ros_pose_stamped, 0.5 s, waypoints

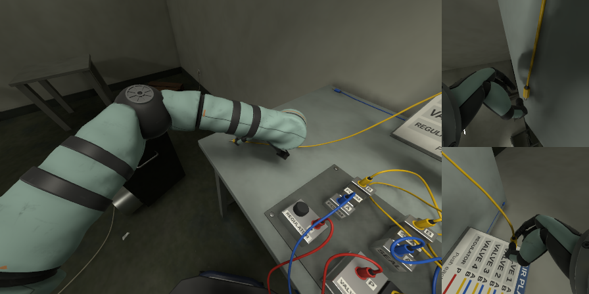R 578 -446 227, 21 -68 -71, 95 30 0, 3, tips 15 27 90, 16 48 92, 5 38 52. L 579 29 23, -1 72 -69, -100 -1 1, 12, tips 14 -22 90, 14 -57 92, 5 -37 62. Base. Head 9 33. Camera 223 11 381, 65 13 -75, 14 -99 -4
right_pose: {position: {x: 0.5783, y: -0.4463, z: 0.2274}, orientation: {x: 0.548, y: 0.743, z: -0.226, w: 0.310}}
right_gripper: {position: 0.0030}
right_thumb: {thumb_x: 0.0146, thumb_y: 0.0274, thumb_z: 0.0903}
right_index: {index_x: 0.0158, index_y: 0.0485, index_z: 0.0921}
right_middle: {middle_x: 0.0054, middle_y: 0.0376, middle_z: 0.0525}
left_pose: {position: {x: 0.5788, y: 0.0292, z: 0.0234}, orientation: {x: -0.655, y: 0.647, z: 0.280, w: 0.273}}
left_gripper: {position: 0.0123}
left_thumb: {thumb_x: 0.0143, thumb_y: -0.0218, thumb_z: 0.0904}
left_index: {index_x: 0.0142, index_y: -0.0568, index_z: 0.0917}
left_middle: {middle_x: 0.0051, middle_y: -0.0365, middle_z: 0.0623}
base: {forward: 0.0000, left: 0.0000, turn_left: 0.000}
head: {pan: 0.148, tilt: 0.581}

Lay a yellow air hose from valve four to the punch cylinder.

right_pose: {position: {x: 0.5783, y: -0.4461, z: 0.2272}, orientation: {x: 0.548, y: 0.743, z: -0.226, w: 0.310}}
right_gripper: {position: 0.0000}
right_thumb: {thumb_x: 0.0158, thumb_y: 0.0347, thumb_z: 0.0871}
right_index: {index_x: 0.0170, index_y: 0.0415, index_z: 0.0881}
right_middle: {middle_x: 0.0054, middle_y: 0.0374, middle_z: 0.0524}
left_pose: {position: {x: 0.5781, y: 0.0291, z: 0.0008}, orientation: {x: -0.658, y: 0.643, z: 0.280, w: 0.275}}
left_thumb: {thumb_x: 0.0143, thumb_y: -0.0215, thumb_z: 0.0904}
left_index: {index_x: 0.0140, index_y: -0.0568, index_z: 0.0916}
left_middle: {middle_x: 0.0051, middle_y: -0.0366, middle_z: 0.0624}
base: {forward: -0.0001, left: 0.0000, turn_left: 0.000}
